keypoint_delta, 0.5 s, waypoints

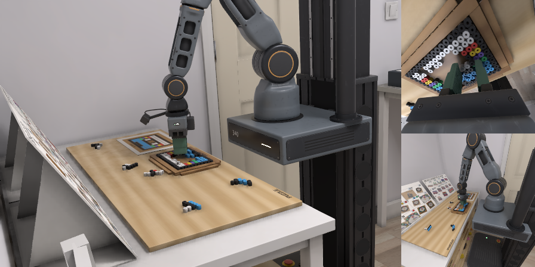R -92 385 1315, 0 100 0, 1 0 100, 28. Base. Camera 1208, -2 25 97, 100 8 0

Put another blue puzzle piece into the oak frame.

R500503500500500485500500515
